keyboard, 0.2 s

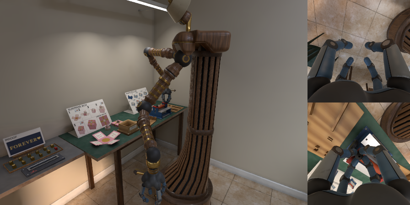R 162 672 2192, 0 100 0, -64 0 -77, 21, tips 0 -20 177, 20 -5 177, 8 20 177, -18 6 177. L -1 828 814, 0 100 0, -44 0 90, 59, tips 0 40 179, 39 0 179, 0 -39 179, -39 0 179. Base. Camera 826, 0 30 95, 100 0 0

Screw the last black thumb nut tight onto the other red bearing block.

R> z2 thumb 0 -4 2 index 4 -2 2 middle 2 6 2 ring -4 2 2
